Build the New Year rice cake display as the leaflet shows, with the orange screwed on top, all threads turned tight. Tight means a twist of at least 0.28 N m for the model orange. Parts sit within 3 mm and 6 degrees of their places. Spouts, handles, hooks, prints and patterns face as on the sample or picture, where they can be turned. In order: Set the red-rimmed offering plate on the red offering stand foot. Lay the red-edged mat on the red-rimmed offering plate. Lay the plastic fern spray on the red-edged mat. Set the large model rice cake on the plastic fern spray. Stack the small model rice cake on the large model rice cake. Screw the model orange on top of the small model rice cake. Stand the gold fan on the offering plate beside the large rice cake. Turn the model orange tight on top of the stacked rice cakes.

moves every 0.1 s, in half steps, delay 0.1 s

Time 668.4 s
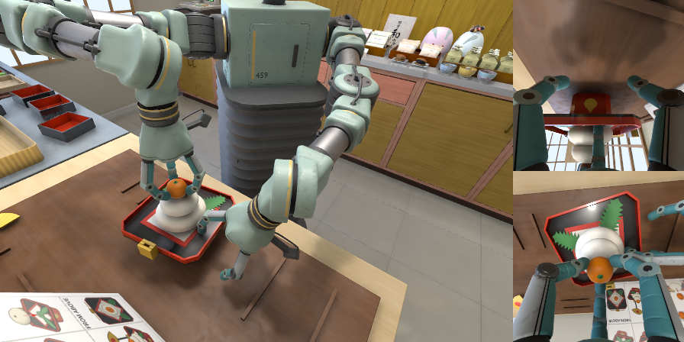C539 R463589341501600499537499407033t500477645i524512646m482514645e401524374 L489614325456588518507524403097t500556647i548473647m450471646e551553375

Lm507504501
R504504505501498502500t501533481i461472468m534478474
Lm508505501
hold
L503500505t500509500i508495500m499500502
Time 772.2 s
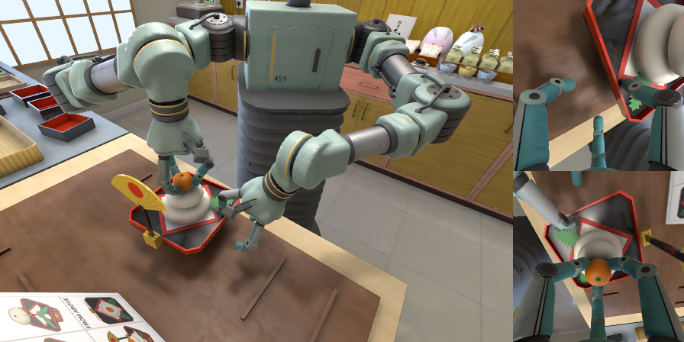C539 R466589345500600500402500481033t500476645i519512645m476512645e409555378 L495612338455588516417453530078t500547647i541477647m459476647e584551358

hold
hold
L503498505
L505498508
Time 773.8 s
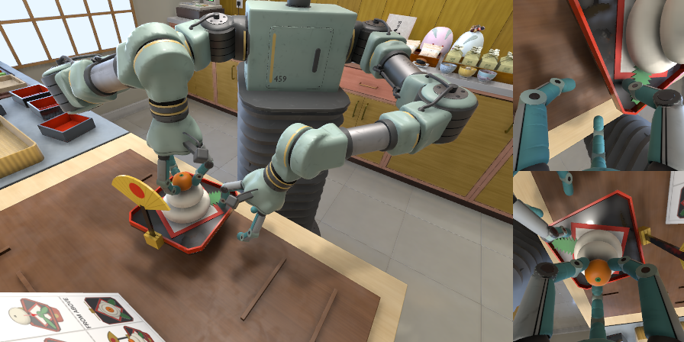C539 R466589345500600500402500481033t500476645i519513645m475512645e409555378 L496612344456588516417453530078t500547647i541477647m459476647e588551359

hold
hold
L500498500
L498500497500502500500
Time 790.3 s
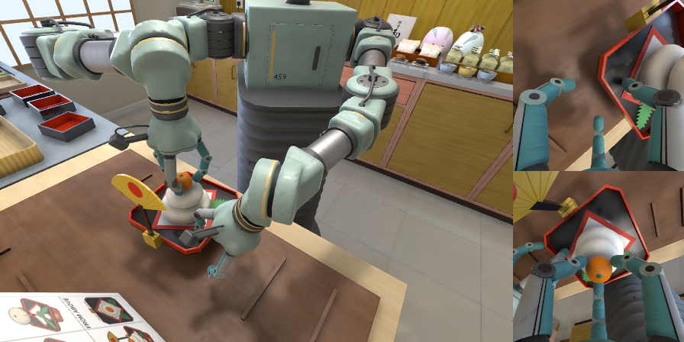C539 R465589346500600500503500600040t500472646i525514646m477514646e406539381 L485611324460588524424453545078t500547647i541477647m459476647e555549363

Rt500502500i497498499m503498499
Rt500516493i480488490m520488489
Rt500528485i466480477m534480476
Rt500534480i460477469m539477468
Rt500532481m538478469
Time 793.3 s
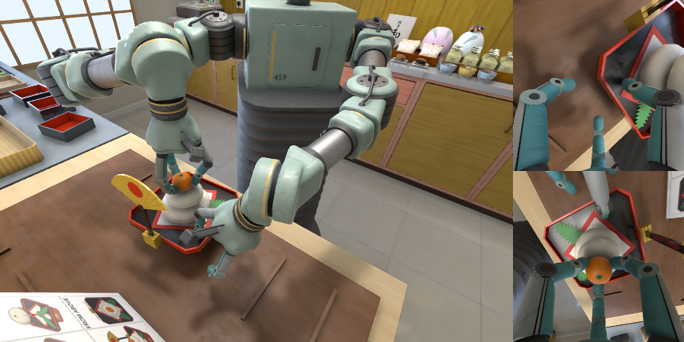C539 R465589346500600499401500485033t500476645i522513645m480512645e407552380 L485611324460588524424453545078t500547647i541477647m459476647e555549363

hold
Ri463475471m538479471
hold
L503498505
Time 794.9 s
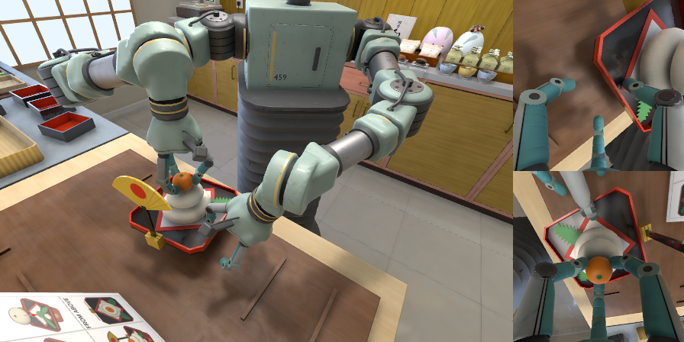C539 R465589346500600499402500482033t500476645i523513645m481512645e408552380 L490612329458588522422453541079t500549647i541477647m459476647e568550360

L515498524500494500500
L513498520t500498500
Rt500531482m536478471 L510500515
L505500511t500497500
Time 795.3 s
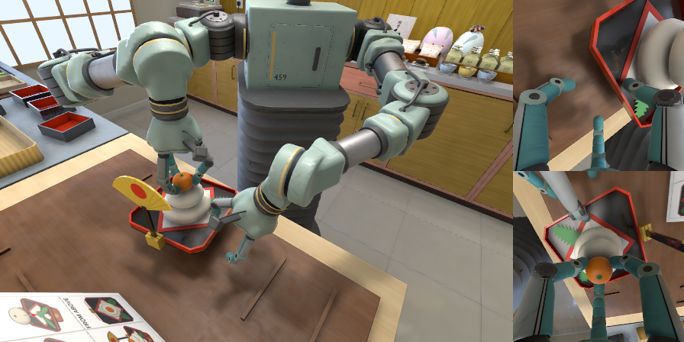C539 R465589346500600499402500482033t500476645i523513645m481512645e408552380 L492612332457588521421453539079t500548647i541477647m459476647e575550359

L504500507
hold
hold
hold
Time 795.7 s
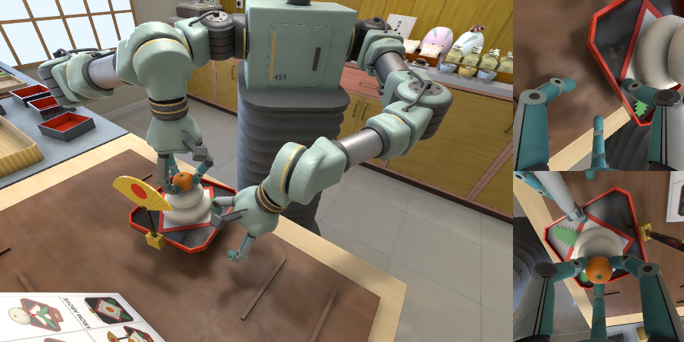C539 R465589346500600499402500482033t500476645i523512645m481512645e408552380 L492612333457588521421452539078t500548647i541477647m459476647e576550359

hold
L504500507499498498500
L506498510499496498500
L510498515499494498500
Ri462477470m536477472 L511498521500494500500
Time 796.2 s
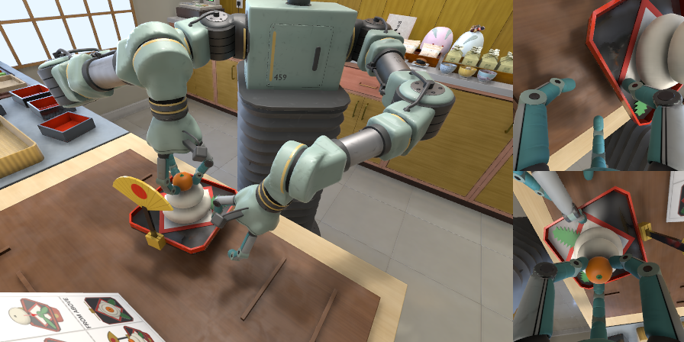C539 R465589346500600499402500482033t500475645i523512645m481512645e408552380 L493612334457588520420453538078t500548647i541477647m459476647e577550359

L513498525500494500500
L513496527500494500500
L511496528500494500500
L510498527500494500500
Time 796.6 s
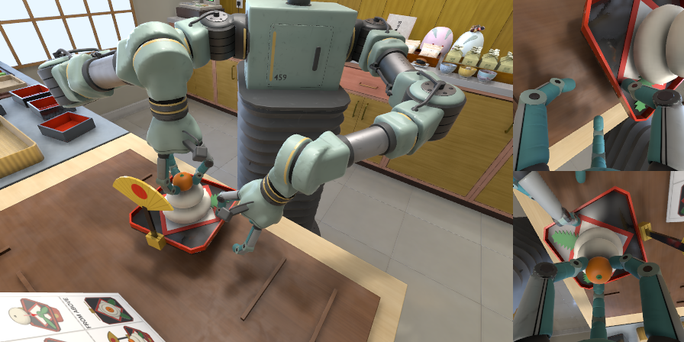C539 R465589346500600499402500482033t500475645i523512645m480512645e408552380 L495612337456588518419453535078t500547647i541477647m459476647e582550358

L508498523
L506498520500496500500t500501500
L504498517t500502500
hold
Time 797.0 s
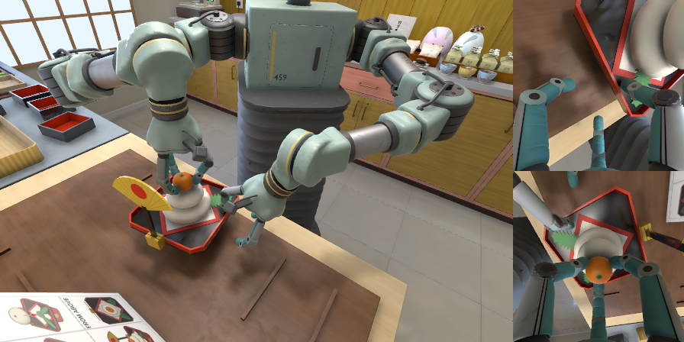C539 R465589346500600499402500482033t500475645i523512645m480512645e408552380 L496612341456588517418453533077t500546647i541477647m459476647e585550358

L501498509
hold
hold
L501498502
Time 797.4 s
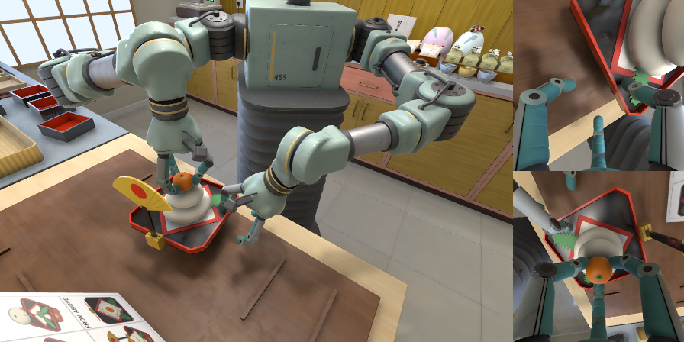C539 R465589346500600499402500482033t500475645i523512645m480512645e408552380 L496612342456588517418453532078t500547647i541477647m459476647e586550358

hold
hold
hold
hold
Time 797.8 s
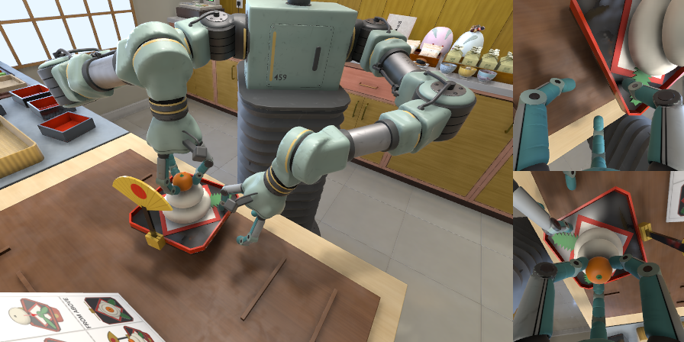C539 R465589346500600499402500482033t500475645i523512645m480512645e408552380 L496612342456588517418453532078t500547647i541477647m459476647e586550358

L499498498
hold
L499498498
hold
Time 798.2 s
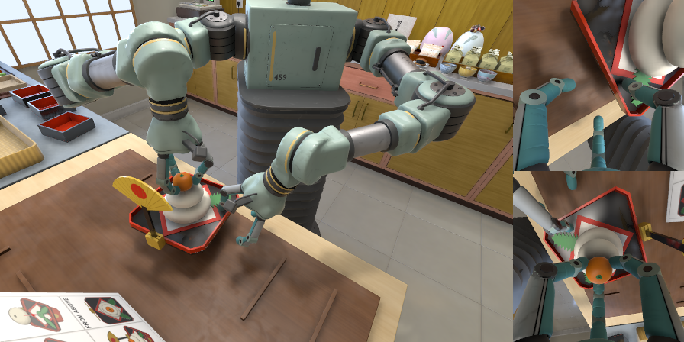C539 R465589346500600499402500482033t500475645i523512645m480512645e408552380 L495612341456588517418453532078t500547647i541477647m459476647e586550358

hold
R499510503 L501500497
R499508503 L498500494
L498502489
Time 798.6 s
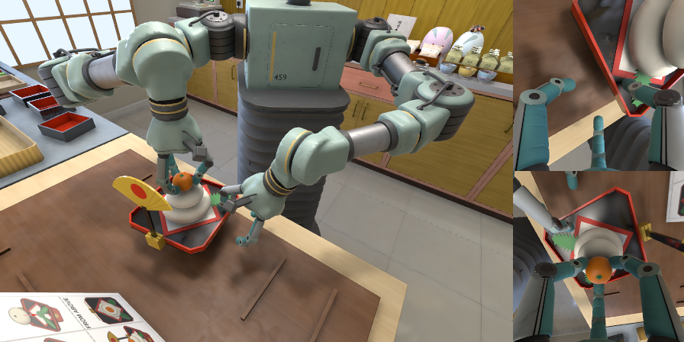C539 R465589346500600499402500482033t500475645i523512645m480512645e408552380 L495612341456588517418453532078t500547647i541477647m459476647e585550358

L497500488
R502506503 L496500486
L497498488
L495498489t500499500
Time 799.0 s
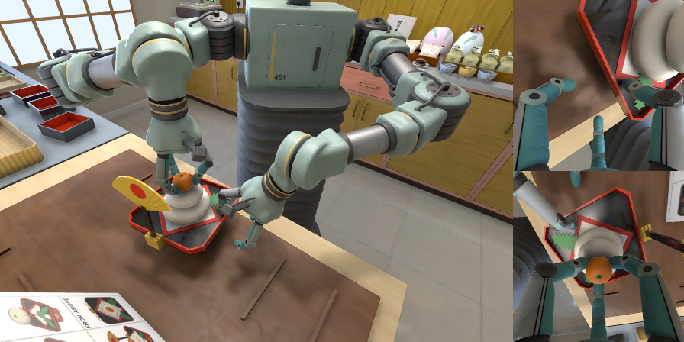C539 R465589346500600499402500482033t500475645i522513645m480512645e407552380 L495613339456588517418453532079t500548647i541477647m459476647e584550358

R502508503501504502500 L497498492
R502508503500518500500
R502506503500538500500
R502506503500568500500t501531482i462477470m535477473
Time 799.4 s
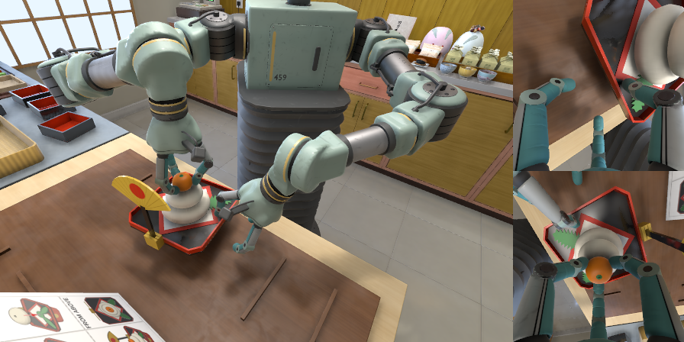C539 R465589346500600499401500487033t500475645i523513645m480512645e408552380 L494613337456588517418453532078t500548647i541477647m459476647e583550358

R502506503501596502500
R505506504502616499500
R504506502502628499500
R504506502502632499500
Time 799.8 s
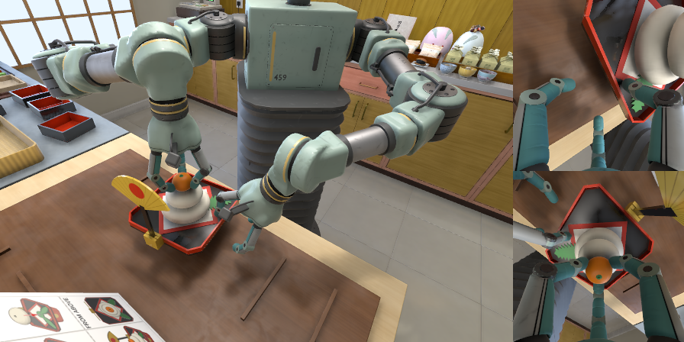C539 R465589346500600499407500537033t500475645i522513645m480512645e407548380 L494613337456588517418453532078t500548647i541477647m459476647e583550358

R504506502500632500500e500482500
R504506502500628500500
R504506502500618500500
R502508503502598499500
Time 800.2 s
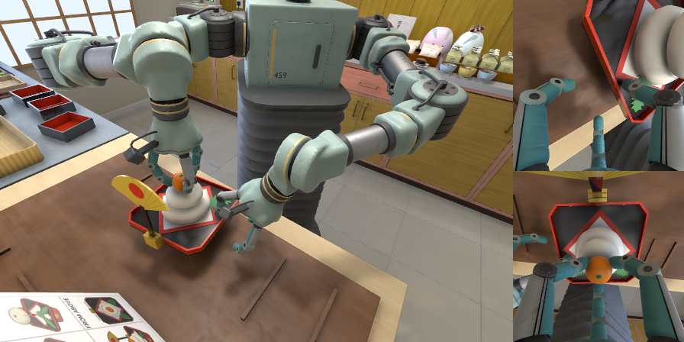C539 R466589346500600499454501589033t500475645i522513645m480512645e406543381 L494612337456588517418453532078t500547647i541477647m459476647e582549358

R502506503502574499500
R502506503502546499500
hold
hold
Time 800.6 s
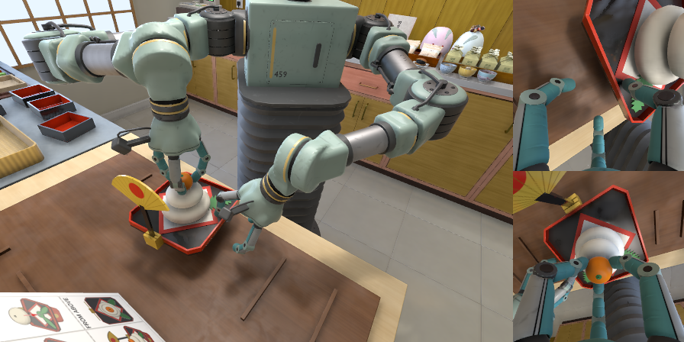C539 R466589346500600499492501600033t500475645i522513645m480512645e406541381 L494613337456588517418453532078t500547647i541477647m459476647e582549359

hold
hold
R502504503t500517492i478486488m520487489 L502496503499498498500
R502500503t500499500i499500500m501500500 L502494506
R502498503t500499500i501501500m499501500 L503488508500496500500
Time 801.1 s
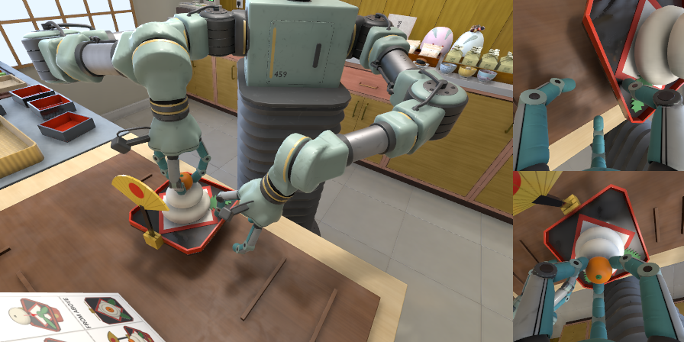C539 R466589346500600500494500600033t500475645i522512645m480512645e406540381 L494613337456588517418453532078t500547647i541477647m459476647e582549359

R501496502t500498500i502501500m498501500 L503482508500496500500
R501494502t500497500i502501500m498501500 L503474505500492500500
Rt500495500i504502500m494503500 L501468502500492500500
Rt500494501i505503501m492504501 L500464500500490500500
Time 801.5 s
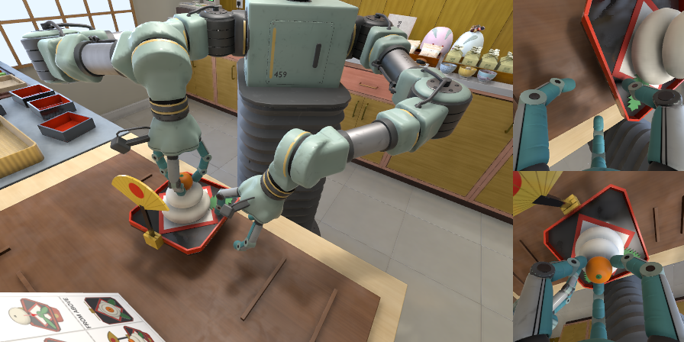C539 R466589346500600500494500600040t500472645i525514645m477513645e406540381 L494611338456588516417453530078t500547647i541477647m459476647e584548358

R502496503500498500500t500496501m494503501 L496464498500488500500
R502496503500482500500i502502501 L494464499500488500500
R502496503498460501500 L491468501498488501500
R502496503498428501500m499501500 L491474504498490501500
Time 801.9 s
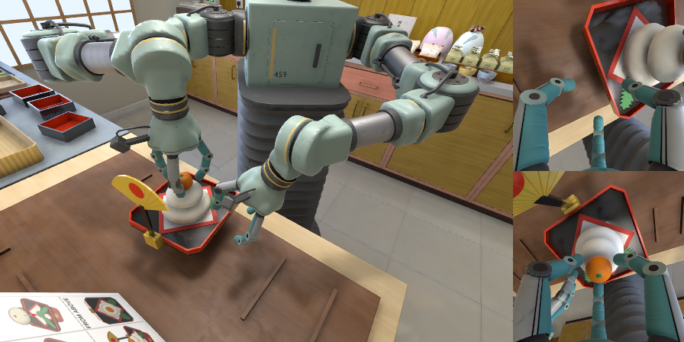C539 R466589346500600500492500600052t500466646i530517646m471517646e406540381 L493605337455588513415453525078t500547647i541477647m459476647e584544358

R502496503498402501500 L489480505500492500500
R501496502501386502500 L492486505500494500500
R501498502501380502500 L493492504
R501498502501378502500 L496496505
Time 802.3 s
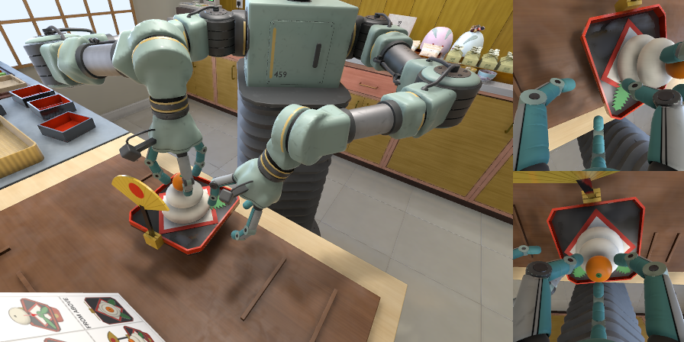C539 R466589346500600500448500585053t500466646i530517647m470517646e406543381 L492602337454588511414453520078t500547647i541477647m459476647e584542358

R504498502500376500500
R502496503500376500500
R502496503500380500500
R501496502498396501500e511536495
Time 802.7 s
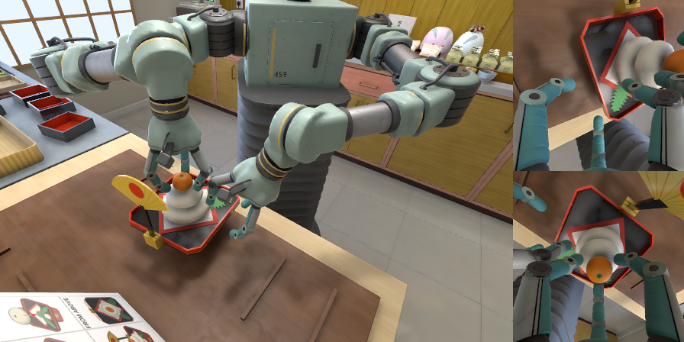C539 R466589346500600500406500533053t500466646i530517647m470517646e407547380 L491602338454588510414453520078t500547647i541477647m459476647e583542358

R501498502498418501500
R502498503498448501500
hold
hold
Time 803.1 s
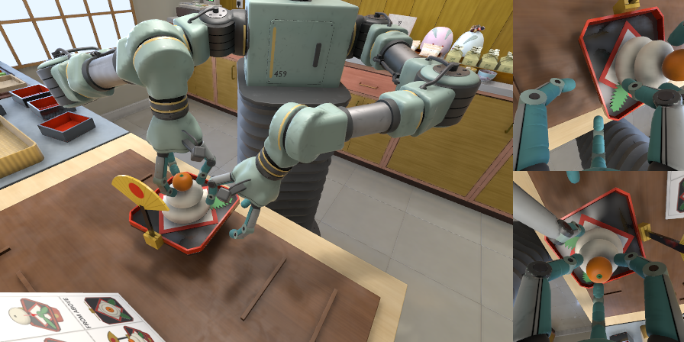C539 R465589346500600500401500483053t500466646i530517647m470517646e408552380 L491602338454588510414453520078t500547647i541477647m459476647e583542358

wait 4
L504496502
hold
hold
R502498499502500499500t500504500i496497500m504498500 L500498504
L499500506
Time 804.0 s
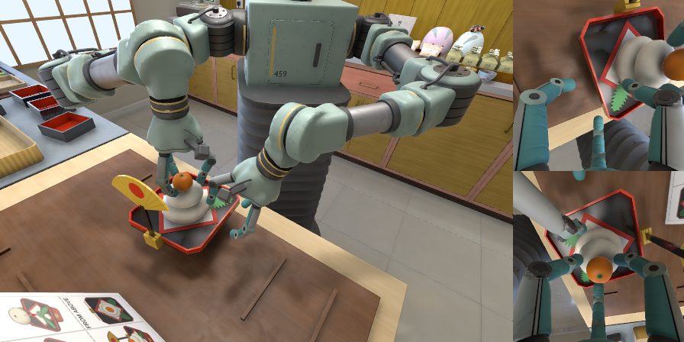C539 R466589346500600499402500479053t500466646i530517647m470517646e408552379 L491602338454588510414453520078t500547647i541477647m459476647e583542358

R502498499t500504500i496497500m504498500 L496502505
Rt500504500i496498500m504498500 L493506504
Rt500504500i496498500m504498500 L491508504
Rt500504500i496498500m504498500 L491508504
